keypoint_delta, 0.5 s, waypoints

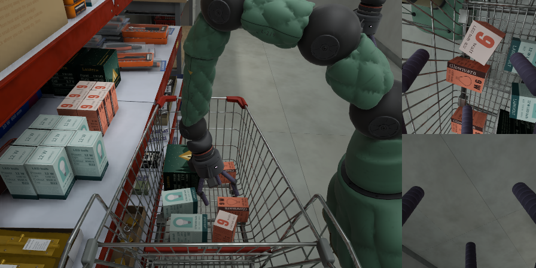R 512 383 937, 0 100 0, -100 0 6, 102. L 76 694 615, 37 91 -18, -79 21 -57, 96. Camera 1474, 1 60 80, 100 -2 0

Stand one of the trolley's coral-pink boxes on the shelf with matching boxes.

R500500500 L506552480511500498500498512
